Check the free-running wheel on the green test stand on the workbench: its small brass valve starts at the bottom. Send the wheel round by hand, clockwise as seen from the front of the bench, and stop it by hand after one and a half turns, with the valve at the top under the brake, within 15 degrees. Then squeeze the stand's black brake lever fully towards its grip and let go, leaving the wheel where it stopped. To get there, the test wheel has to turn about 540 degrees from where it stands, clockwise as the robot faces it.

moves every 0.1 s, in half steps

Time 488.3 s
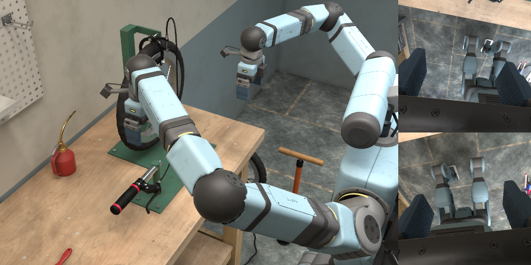C537 R541724604500600500546500589094e612691674 L467702519500600500546500589094e513672431

R500500500500500500460
R496498507503498503460 L501508503499504502500
R485496518505494510460 L503520505499512504500
R477496532509490516460 L502534507498522506500
R468494544514488522460 L502546511497530508500
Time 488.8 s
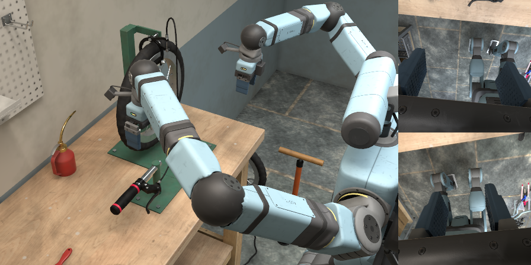C537 R537723609491599505542499591040e613692674 L468707520496600499557503582094e512674431

R463492549516486527460 L504552514497534509500
R463492549516484527471 L503552516496534511500e492512499
R463492547516484527500 L502552513496534511500e494510500
R461490546516484527500 L502552513497534509500e490516499
R459492545516486527500 L500554513499534510500e488518498
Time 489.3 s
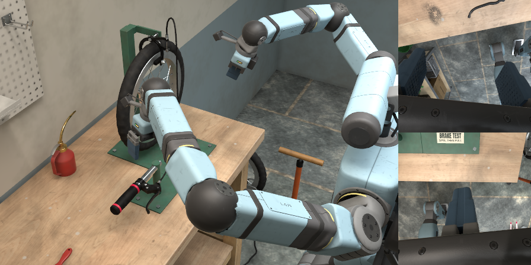C537 R526721623465592517528494596000e618694678 L469722524486599499580512559094e509678431

R459492545516486527500 L499554515499534510500e490518499
R460492544516484527500 L499552515497532509500e489518502
R459492545516484527500 L499550515497532509500e489518502
R458494545516486527500 L499552515497534509500e489518501
R457494540516486527500 L497554514497534509500e489520502
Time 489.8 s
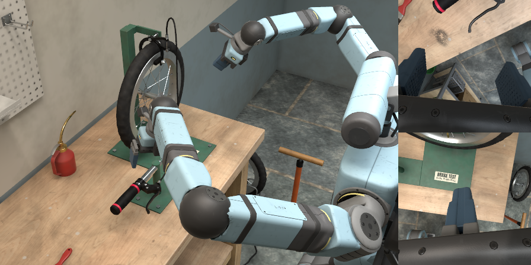C537 R514719635440577523517484597000e622698681 L468737528477597502593522530094e506683431

R457494540516484527500 L496552513497534509500e489520502
R457494540516484527500 L496552513499534510500e489520502
R456496538516486527500 L495552515498534512500
R454496535516486527500 L493552515496532511500
R452498535516484527500e504520508 L491552514497532509500
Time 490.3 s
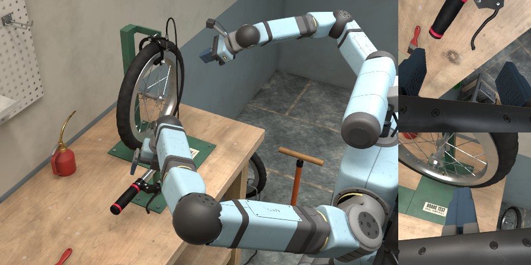C537 R502717645420555523508472596000e625704684 L467751532468595508595532498094e502689432

R451500534516484527500 L491552514497534509500
R452498530516484527500 L489552513497534509500
R451500528514486526500 L487552513499534510500
R452502524514486526500 L487548513499532510500e492518506
R456504519513486523500 L486544510497528509500
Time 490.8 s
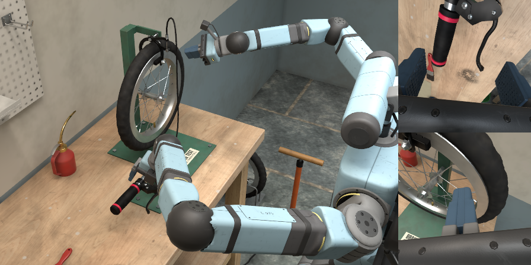C537 R489718652407533517503461592000e623711686 L464764535464592516587539471094e499696433

R463504515511490518500 L488534511497524508500
R473502510508492513500 L491526508499518504500
R484502503506496508500 L495514503499510502500
L497504501
L500500500
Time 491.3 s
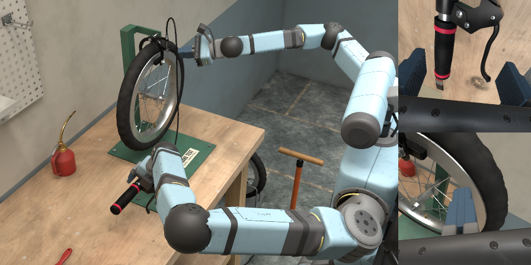C537 R483718655403522513502455589000e620716685 L461770537463591519581542458094e498699434

hold
hold
R487500506
R470500515
R465502518
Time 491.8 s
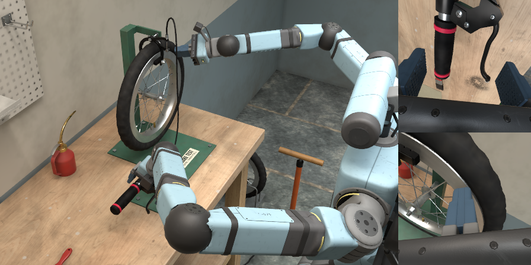C537 R479718657403522514502455589000e618716685 L462770537463591519581542458094e498699434

R470502515
R482500511
hold
hold
R496506511
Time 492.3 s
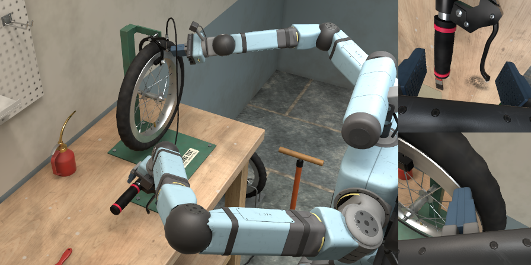C537 R476718658403522513502455589000e616715683 L462770537463591519581542458094e498699434

R509526535497500495500
R524556561493500489500
R536604582489502482500e546510520
R542646584487502475500
R539670553486500472500
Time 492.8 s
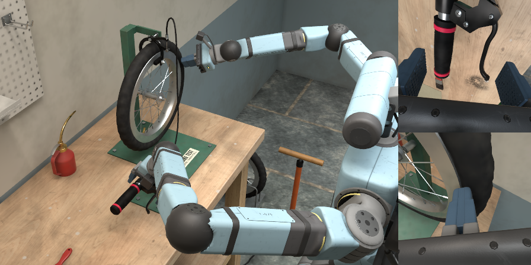C537 R486743674408537511496462593000e626718688 L462770537463591519581542458094e498699434

R537664517487500475500 L496504501500500500500
R534612493491500482500
R528552486
R516518491499500497500
hold
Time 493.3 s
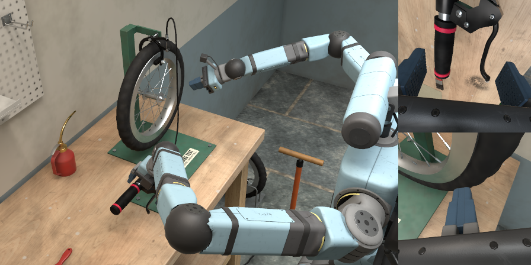C537 R493764673412547508492468595000e630726690 L462770537463591519581542458094e498699434

hold
hold
hold
hold
hold
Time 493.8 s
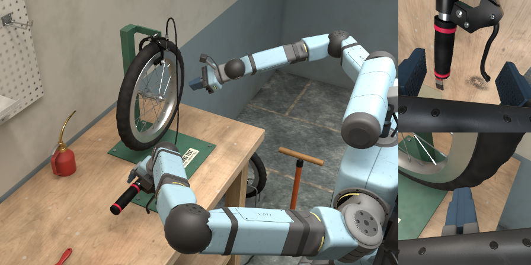C537 R492764673412547508492468595000e630726690 L461770537463591519581542458094e498699434

hold
hold
hold
hold
hold
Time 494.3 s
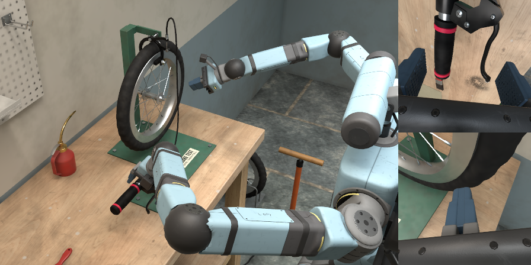C537 R492764673412547508492468595000e630726690 L461770537463591519581542458094e498699434

hold
hold
hold
hold
hold
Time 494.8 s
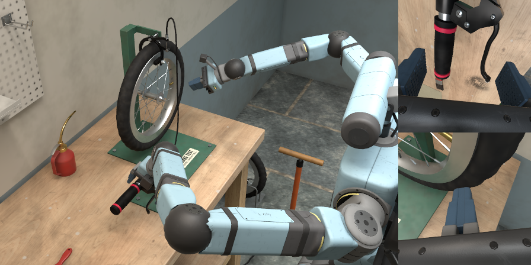C537 R492764673412547508492468595000e630726690 L461770537463591519581542458094e498699434

hold
hold
hold
hold
hold
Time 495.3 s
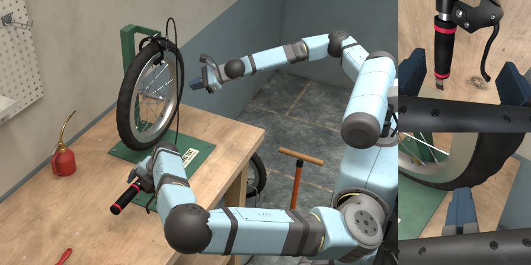C537 R492764673412547508492468595000e630726690 L461770537463591519581542458094e498699434

hold
hold
hold
hold
hold
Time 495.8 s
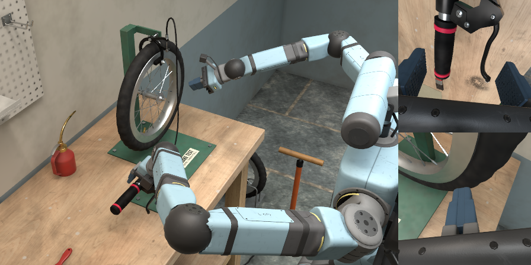C537 R492764673412547508492468595000e630726690 L461770537463591519581542458094e498699434

hold
hold
hold
hold
hold
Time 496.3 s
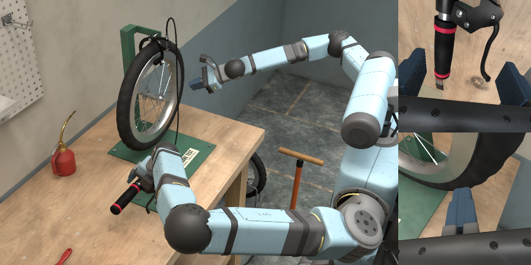C537 R492764673412547508492468595000e630726690 L461770537463591519581542458094e498699434

hold
hold
hold
hold
hold
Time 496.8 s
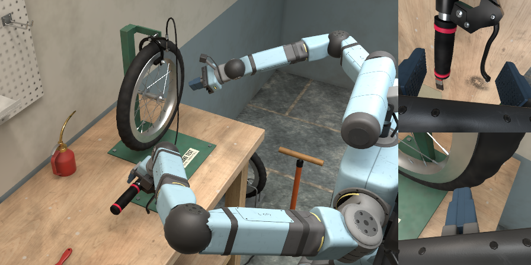C537 R492764673412547508492468595000e630726690 L461770537463591519581542458094e498699434

R487500506
R475500513
R471500516
R477500513
R487500506
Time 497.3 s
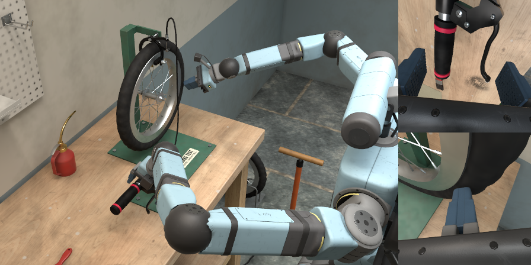C537 R487765676412547508492469595000e625725688 L461770537463591519581542458094e498699434

R492494506
hold
hold
R497502501 L487524506
R503502497 L478544509
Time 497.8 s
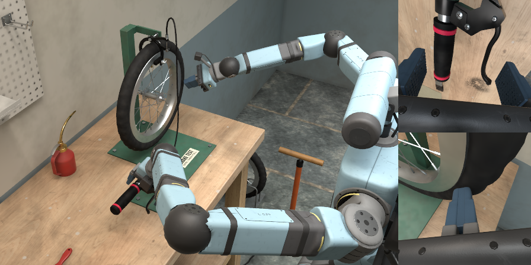C537 R488764676412547508492468594000e625725688 L460773538463591519581542458094e497700435

R513504492 L472552514e487518525
R527498488 L471546516e488514530
R549488485 L477538513
R567476482 L484532509
R578462486e577480515 L490520505
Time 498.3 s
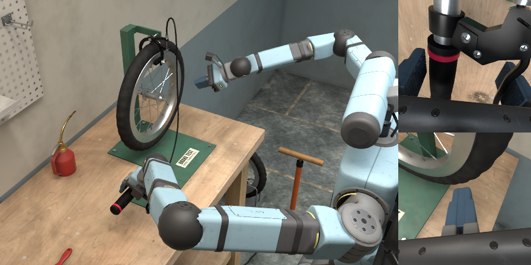C537 R500761672412547508492468595000e635726691 L454785541463591519581542458094e494705442

R582452494 L493512502
R566458497
R544470500
R521486501
hold
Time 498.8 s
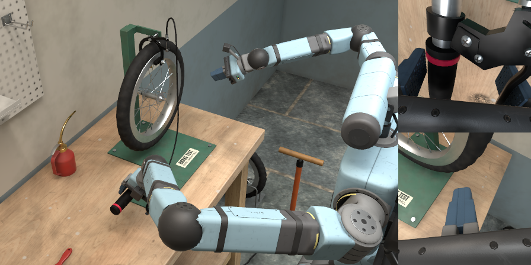C537 R513752672412547508492468595000e650722693 L453786541463591519581542458094e494706442

hold
hold
L499500502
R500500500
R499500502
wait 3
R498500499500500500540 L497498501500502500460
